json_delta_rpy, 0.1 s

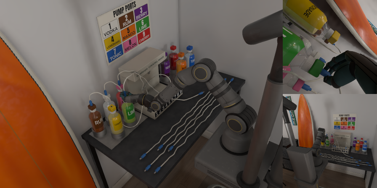R 664 108 247, 92 -39 -10, 40 90 18, 7, tips 8 29 103, 20 49 105, 5 49 105. Base. Camera -172 796 1072, 56 -55 -62, -75 -65 -11

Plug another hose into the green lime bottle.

{"arm": {"position": {"x": 0.3, "y": 0.3, "z": 1.9}, "rotation": {"roll": -1.3, "pitch": 0.6, "yaw": 0.1}, "grip": 0.00}}
